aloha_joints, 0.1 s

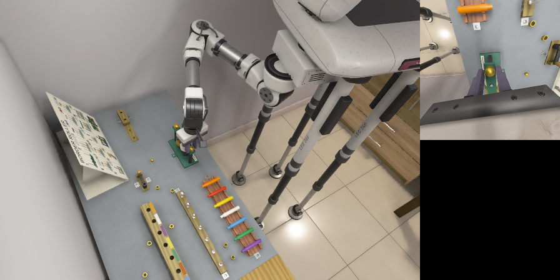R joints 62 96 -91 139 -86 85 -36, 557 40 115, 0 0 -100, 93 37 0, 26. Torso joints 579. Base. Camera 761 652 1056, -25 -54 -81, -95 29 10
[1.087, 1.680, -1.586, 2.422, -1.509, 1.479, -0.622, 0.24, 0.579, 0.000, 0.000, 0.000]

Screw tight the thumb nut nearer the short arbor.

[1.087, 1.680, -1.586, 2.422, -1.509, 1.479, -0.623, 0.00, 0.579, 0.000, 0.000, 0.000]
